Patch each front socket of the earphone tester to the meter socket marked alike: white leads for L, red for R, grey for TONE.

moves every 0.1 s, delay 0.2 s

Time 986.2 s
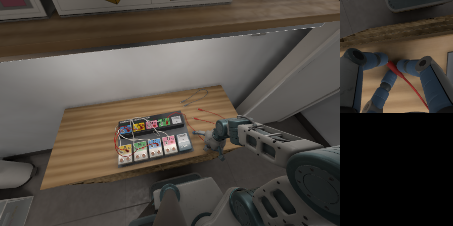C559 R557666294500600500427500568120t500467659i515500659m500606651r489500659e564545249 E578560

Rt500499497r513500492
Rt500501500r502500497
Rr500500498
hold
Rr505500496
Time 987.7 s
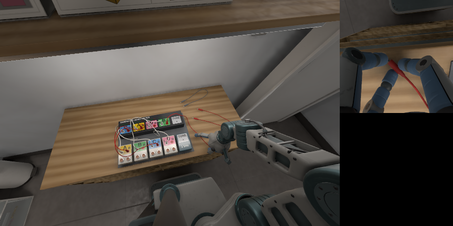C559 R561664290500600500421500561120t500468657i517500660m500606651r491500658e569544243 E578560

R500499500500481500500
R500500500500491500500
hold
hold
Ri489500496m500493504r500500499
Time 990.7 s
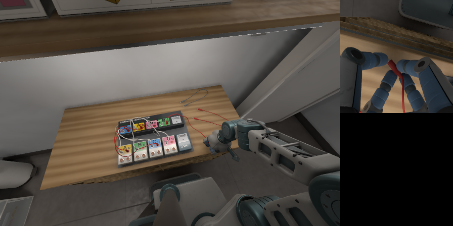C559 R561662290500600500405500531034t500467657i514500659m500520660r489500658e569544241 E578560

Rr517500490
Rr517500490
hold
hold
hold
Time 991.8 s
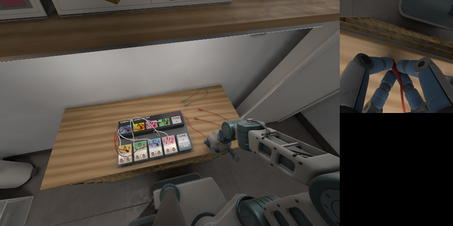C559 R561662290500600500405500531015t500480659i513500659m500514658r488500658e569544241 E578560

hold
hold
Rt500505496r507500497
Rt500508495r510500496
Rt500510493r514500494
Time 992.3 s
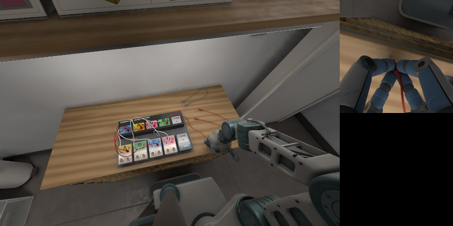C559 R561662291500600500405500531012t500483660i514500659m500514658r489500658e569544241 E578560

Rt500513492r515500492
Rt500514492r517500490
Rt500510495i479500488m500481489r519500489
Rt500520488i464500474m500465476r534500475
R500501500t500528480i453500459m500455461r545500460
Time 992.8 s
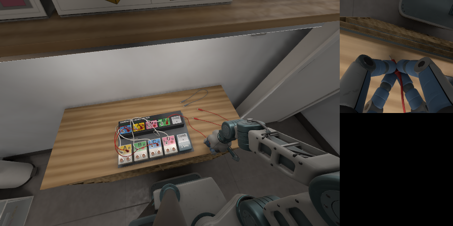C559 R561662291500600500405500531009t500486656i514500659m500514658r489500658e569544241 E578560

hold
Rm500457462
R499502500
R499500500
R499498500
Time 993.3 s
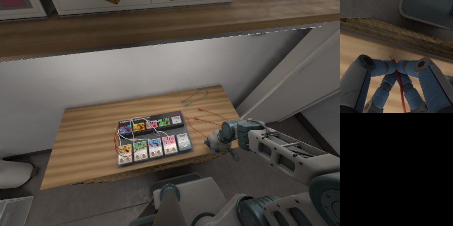C559 R561661291500600500405501531006t500487655i512500659m500512657r490500658e569544241 E578560

R500494500
R500488500
R500484500
R500483500
R500484500
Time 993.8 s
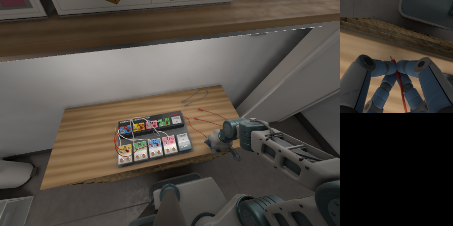C559 R561658290500600500405500531005t500488655i513500659m500512657r490500658e570544239 E578560

R500484500
R500488500
hold
R500499500
hold
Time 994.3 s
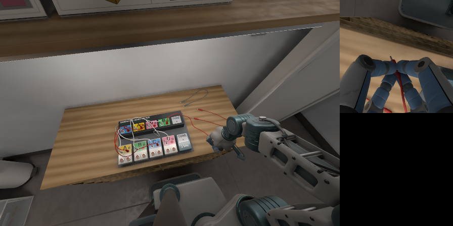C559 R561651290500600500405500531005t500488655i513500659m500512657r490500658e571542233 E578560

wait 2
R492494504
R484488509501500501500
R474482514502501503500
R468478516503502504500
R463476517504502505500
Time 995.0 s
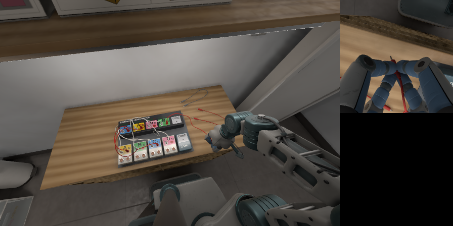C559 R558648292499600501405499531005t500488655i513500659m500512657r490500658e570542233 E578560

R459477517504502506500
R456480515504502507500
R454484512505502508500
R452487509506502509500
R451489506505502509500
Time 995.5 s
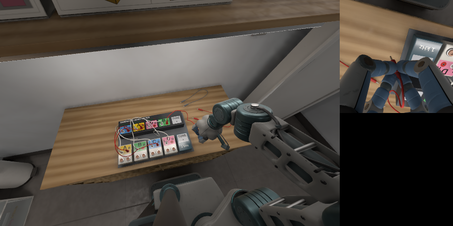C559 R538637301491599507407489535005t500488655i513500659m500512657r490500658e566542235 E578560

R450491506505503509500
R450492506506503509500
R450492505506503509500
R451493503505502509500
R453498493505502509500
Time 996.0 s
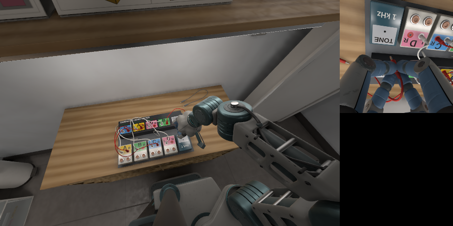C559 R512631305476596518412471537005t500488655i513500659m500512657r490500658e562542237 E578560

R455502481505502509500
R456502474505502509500
R456501474504502508500
R456501474504502507500
R457503474504502507500
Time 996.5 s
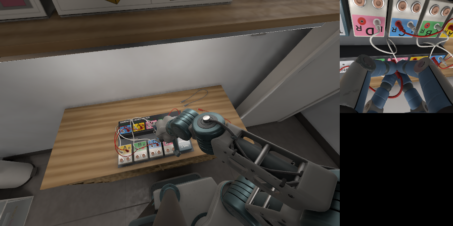C559 R486630300463589527419455537005t500488655i513500659m500511657r490500658e558542237 E578560

R461513477503501506500
R468525482502501505500
R481532489
R494532495
R500526499501500501500
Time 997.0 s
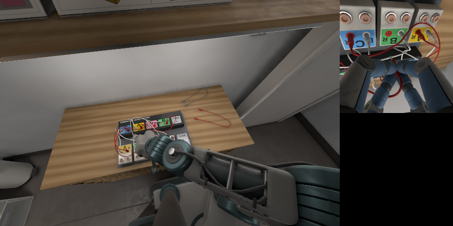C559 R465635288454582533426444537005t500488655i513500659m500511657r490500658e549542240 E578560

R501520500
R501511500500500500500
hold
hold
hold
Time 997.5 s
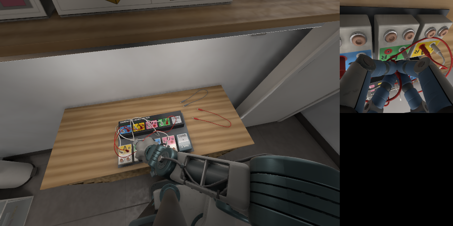C559 R463647287453581534427443536005t500488655i513500659m500511657r490500658e540543244 E578560

hold
R500501500
R500502499500500501500
R500504499
R500504500
R500504500
R500505500
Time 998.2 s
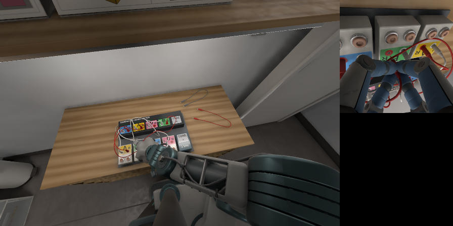C559 R463648287453581534427442537005t500488655i513500659m500511657r490500658e539543244 E578560

R500506500
R500505500
R500505500
R500506500
R500506500
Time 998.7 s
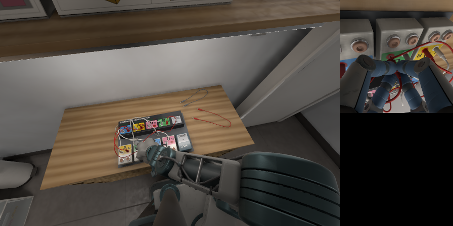C559 R463651287453581534427442537005t500488655i513500659m500512657r490500658e537544245 E578560

R500506500e497504500
R500507500
R500508500
R499510500
R500510500
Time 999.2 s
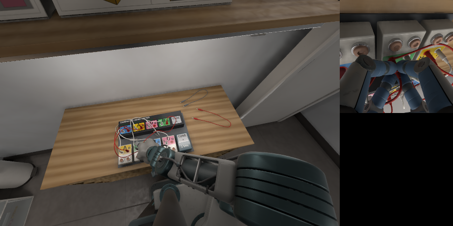C559 R463653287452581534427442537005t500488654i513500659m500512657r490500658e536545245 E578560

R500509500
hold
R500508500
R500505500
R500503500
R500501500
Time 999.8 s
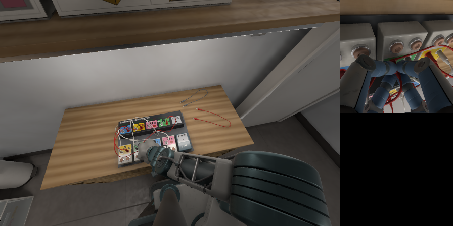C559 R463654287452581534428442536005t500488654i512500659m500512657r490500658e535545246 E578560

hold
R500501499
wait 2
Rt500525483i455500461m500458464r543500462
Rt500516490i467500475m500470477r531500476
Rt500500499i492500492m500494493r506500493
Rt500490503i509500499m500510500r488500500
Rt500488503i511500499m500512501r486500500
Rt500488503i512500500m500512501r486500500
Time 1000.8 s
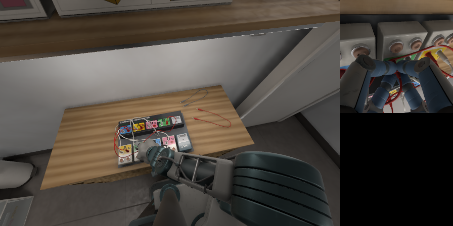C559 R463654287453581534427442537006t500487655i513500658m500512657r489500657e536545245 E578560

R500499500t500491502i507500500m500507501r489500500
Ri502500500m500502500r492500500
Rt500493502m500499500
Rt500494502r498500501
Rr500500501
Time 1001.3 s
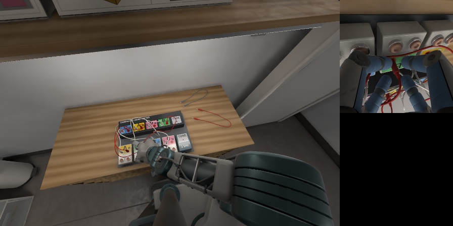C559 R463653287452581534427442537029t500477657i525500657m500525657r473500657e536545245 E578560

Rr501500501
R501499500r502500500
R501491500t500495502r503500500
R501480500t500496502r503500500
R500466500t500501500r503500500
R502458501499501501500t500504499
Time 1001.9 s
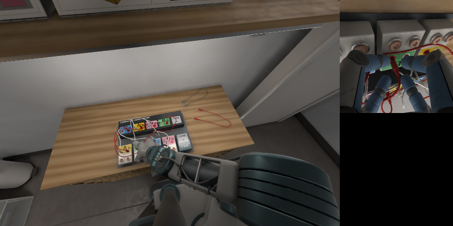C559 R463651287453581534427442537033t500472658i524500657m500524657r474500658e537545245 E578560

R510457506495507502500t500505499
R521462514490515503500r501500500
R534476522485523504500
R542490527481528505500
R544497529480532505500
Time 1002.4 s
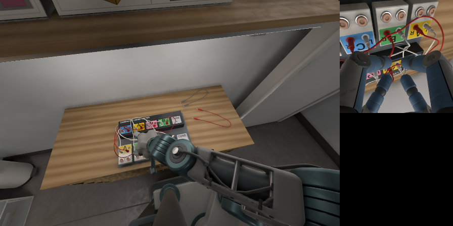C559 R469631291455583533436444552028t500476658i524500657m500524657r476500658e552542239 E578560

R543499528480534504500
R540500526481534504500
R538500525482534503500
R536500524482535503500
R535500523483536502500
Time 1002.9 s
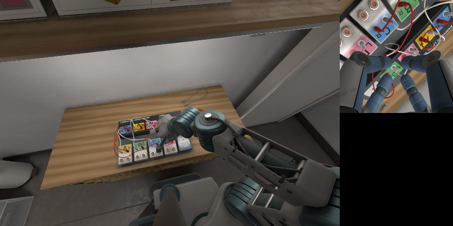C559 R492630305465590526485467593028t500477658i524500657m500523657r477500658e558542238 E578560

R535500523484536501500
R535500523485536501500
R534500522486537500500
R535500522488538499500
R535500523489538499500
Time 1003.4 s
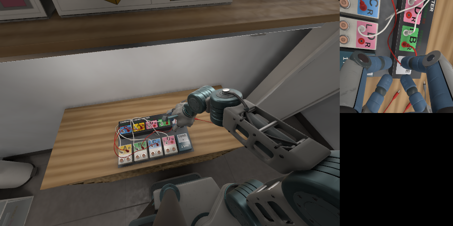C559 R511630316476596517547496588028t500477658i524500657m500523657r477500658e558543245 E578560

R536501524489538498500
R536504524489538497500
R536510524490538497500
R535520523492538496500
R534529522493537496500
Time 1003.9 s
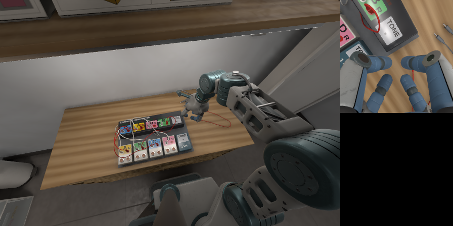C559 R530631328488599508593508536028t500477658i524500657m500523657r477500658e557545255 E578560

R527538518495533495500
R521542514496529495500
R512539508498521496500
R506533504499513498500
R502525501500506499500
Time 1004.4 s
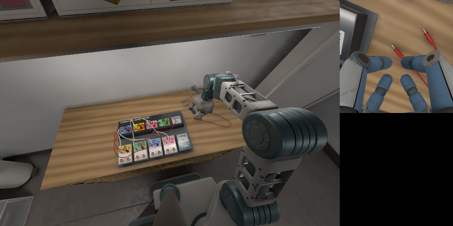C559 R545649338498600501597502476028t500477658i524500657m500523657r477500658e555552271 E578560

R500518500
R499509500
hold
hold
Rt500491500i496500501m500509500r503500500
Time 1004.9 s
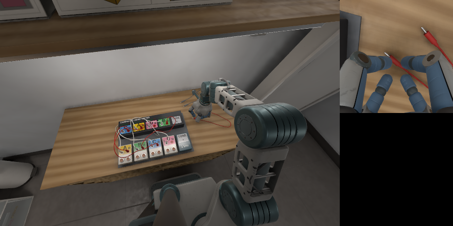C559 R546659338499600500595501469028t500477658i524500657m500523657r477500658e554556277 E578560

Rm500512502
Rm500519505
Ri498500500m500519504
Rm500519503
Rm500520501
Rm500520500
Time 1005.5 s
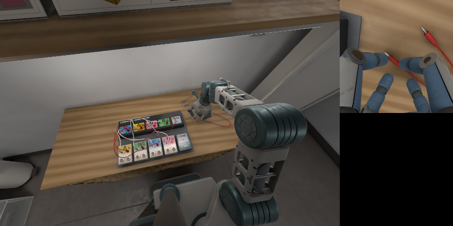C559 R546659338499600500595501469057t500468658i520500658m500543661r480500657e554556277 E578560

Rm500520499
Rm500520498
Rm500520497
Rm500520496
Rm500519495
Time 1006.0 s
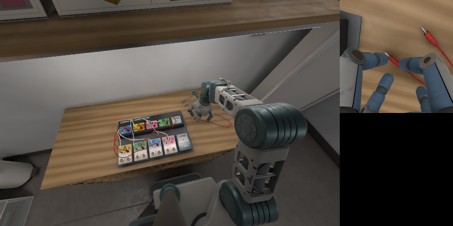C559 R546659338499600500595501469085t500468658i520500658m500572661r480500657e554556277 E578560

Rm500516495
R500503499m500513496
R500508499500500499500m500510496
R500511499m500509497
R500511500m500508496
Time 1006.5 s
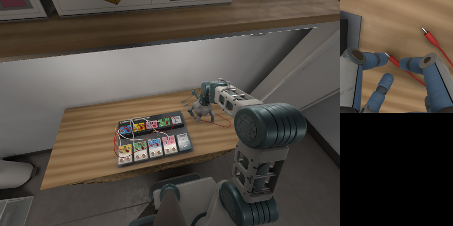C559 R546659338499600500595501469110t500468658i520500658m500597655r480500657e554556277 E578560

R500510500m500506497
R500509500
R500507500
R500505500
R500505500
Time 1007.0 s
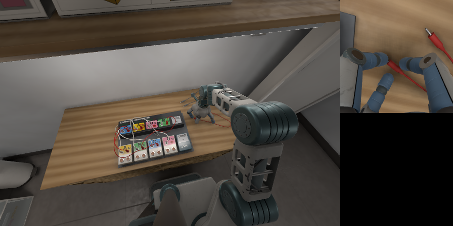C559 R546665338500600500595500469119t500468658i520500658m500606651r480500657e554558279 E578560

R500504499
hold
R501502499t500498499
hold
Rt500497500i500500499
